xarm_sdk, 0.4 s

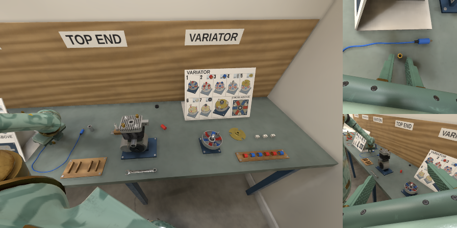R 353 -235 352, 25 96 -12, 91 -19 36, 110. L 200 730 38, -13 56 -82, 97 22 -1, 24. Base. Camera 145 35 562, 65 30 -70, 43 -90 0
right.set_servo_cartesian([352.9, -235.1, 352.3, 108.1, -67.7, 148.9])
right.set_gripper_position(850)
left.set_servo_cartesian([199.8, 730.3, 38.0, -179.5, -34.9, 102.7])
left.set_gripper_position(183)
base.move(0.0, 0.0, 0.0)

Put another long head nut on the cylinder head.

right.set_servo_cartesian([353.1, -234.8, 352.3, 108.1, -67.7, 148.8])
left.set_servo_cartesian([198.0, 742.3, 18.5, -179.6, -34.8, 102.8])
base.move(0.1, 0.0, 0.0)
